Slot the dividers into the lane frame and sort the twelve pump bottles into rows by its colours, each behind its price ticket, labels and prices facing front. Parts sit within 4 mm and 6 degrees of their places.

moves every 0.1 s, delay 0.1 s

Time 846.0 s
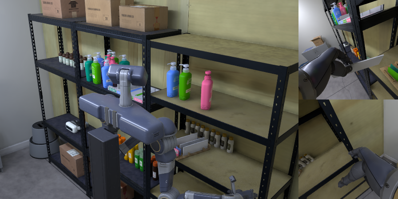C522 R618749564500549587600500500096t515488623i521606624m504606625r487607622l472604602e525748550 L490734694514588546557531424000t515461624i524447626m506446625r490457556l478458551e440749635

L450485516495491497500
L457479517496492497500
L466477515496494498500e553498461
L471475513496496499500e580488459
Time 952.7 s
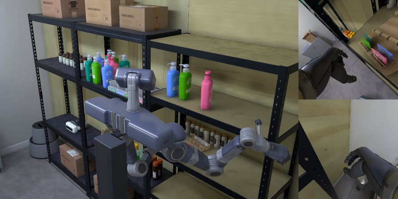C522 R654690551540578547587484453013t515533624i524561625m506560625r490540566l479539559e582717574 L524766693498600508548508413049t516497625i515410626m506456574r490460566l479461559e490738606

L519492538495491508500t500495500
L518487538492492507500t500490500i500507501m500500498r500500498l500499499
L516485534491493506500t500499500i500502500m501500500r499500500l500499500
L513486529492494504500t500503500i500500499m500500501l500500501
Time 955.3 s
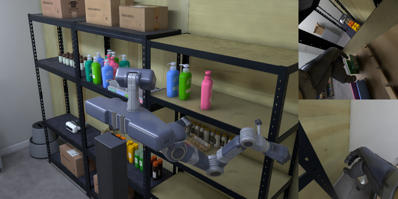C522 R654690551540578547587484453013t515533624i524561625m506560625r490540566l479539559e582716574 L537768717484598486563499422038t515490624i515418625m506456574r490460566l479461560e516714639

Lt500496500i500504500
Lt500499500i500504500
Lt500496500i500509500m500500498r500500498l500500498
Lt501490499i501512499m500500497r500500497l501500497
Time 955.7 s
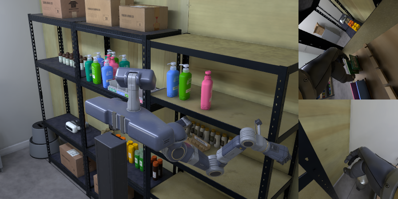C522 R654690551540578547587484453013t515533624i524561625m506560625r490540566l479539559e582716574 L537768717484598486563499422035t515489624i515421625m506456574r490460566l479461560e516714639

Lt501489499m500500497
Lt501486499i501512499m500500497r500500497l501499497
Li501512498m500500497r500500497
Lm500500497l500500498
Lm500500497r500500497l500500498
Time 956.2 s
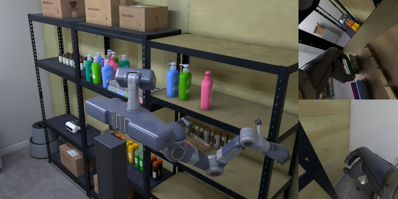C522 R654690551540578547587484453013t515533624i524561625m506560625r490540566l479539559e582716574 L537768717484598486563499422034t515488624i515422625m506456569r490460561l479460555e516714639

hold
L498496500m500500497r500500497l500499498
L498490500
L497486498500502500500m500500497r500499498l500499498
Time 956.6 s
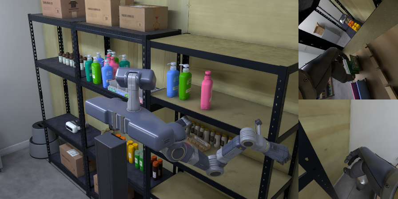C522 R654690552540578547587484453013t515533624i524561625m506560625r490540566l479539559e582716574 L537766717484598486563499422034t515488624i515422625m506456566r490460558l479460553e516714638

L494484497500503500500
L491486494501506501500
L486491491501510502500t500487499m500499499r499499499l500499499
L483495487501512502500
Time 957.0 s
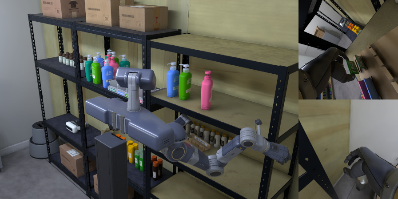C522 R654690552540578547587484453013t515533624i524561625m506560625r490540566l479539559e582716574 L534761715482598488555500417034t515488624i515422625m506456564r490459557l478459552e515717632

L480496485501514503500e489519472
L482496483501516503500r500499499
L487496480501517502500
L494496477500518501500
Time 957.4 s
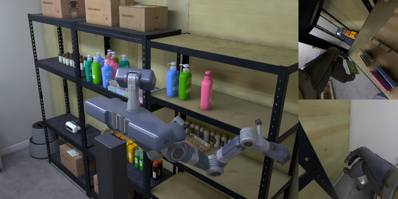C522 R654689551540578547587484453013t515533624i524561625m506560625r490540566l479539559e583717574 L527759707476597495533504406034t515488625i515422625m506455563r490458556l478458551e508727618

L500496474499518501500
L506496472499518501500
L510496471499518500500
L514496469498517499500
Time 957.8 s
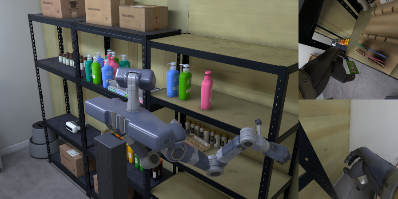C522 R654689551540578547587484453013t515533624i524561625m506560625r490540566l479539559e582717574 L529757695475597502506503400034t514488625i515422625m506455563r490458556l478458551e498733608

L516496468497517499500e488504483
L516496468498518500500e489503484
L516495468498518500500
L517495468498518500500
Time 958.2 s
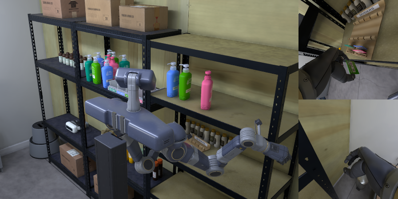C522 R654690551540578547587484453013t515533624i524561625m506560625r490540566l479539559e582717574 L537755681476597506478500402034t514488625i515422625m506455563r490458556l478458551e492736601

L517496468499518500500
L516496468499517500500
L516496468499517500500
L517495468499518499500
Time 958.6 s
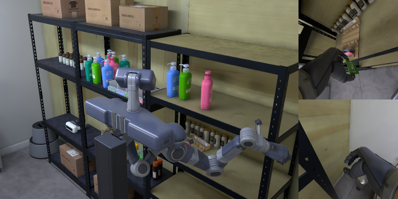C522 R654689551540578547587484453013t515533624i524561625m506560625r490540566l479539559e582717574 L545754666478597511452499412034t514488625i515422625m506455563r490458556l478458551e486738598

L516495468500518499500e491501492
L516496468500518500500
L516496468499518499500
L516496468499518499500
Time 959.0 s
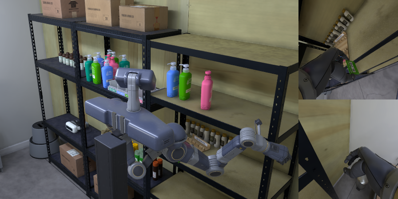C522 R654690551540578547587484453013t515533624i524561625m506560625r490540566l479539559e582717574 L553752652483597516429499429034t514488625i515422625m506455563r490458556l478458551e482739595

L516495468499518499500
L516495469499517499500
L515496472498516499500
L513496474498514499500e502496494
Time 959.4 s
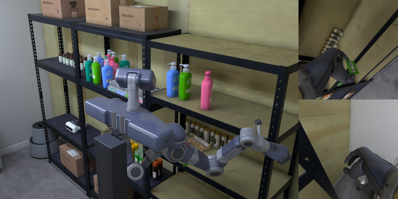C522 R654690551540578547587484453013t515533624i524561625m506560625r490540566l479539559e582717574 L561750638488598519413499450034t514488625i515422625m506455563r490458556l478458551e481738594

L510497478499512499500e501496494
L508498483499510499500
L506498487499508499500
L503498492500505499500
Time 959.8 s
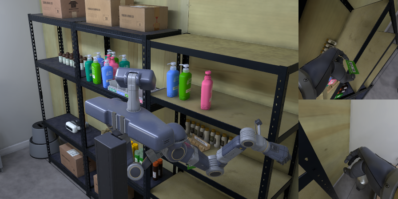C522 R654690551540578547587484453013t515533624i524561625m506560625r490540566l479539559e582717574 L566749630492598519406499465034t514488625i515422625m506455563r490458556l478458551e481737593

hold
L498499499
hold
hold
B500501500
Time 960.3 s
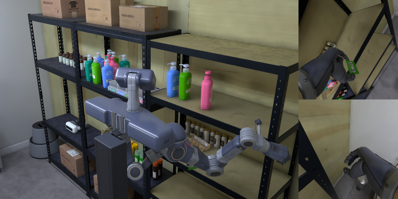C522 R654690551540578547587484453013t515533624i524561625m506560625r490540566l479539559e582717574 L566749629493598519406500466034t514488625i515422625m506455563r490458556l478458551e481737592

B500505500
L498500501 B499512500
B498519500
B498525500
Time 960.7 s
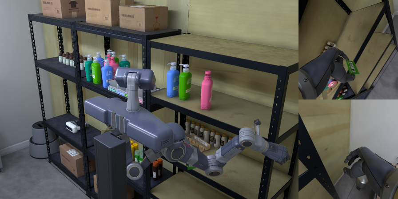C522 R652690554540578548587484453013t515533624i524561625m506560625r490540566l479539559e579717577 L563749632493598520406500466034t514488625i515422625m506455563r490458556l478458551e477738596

B498531500
B498537500
B497542500
B497547499
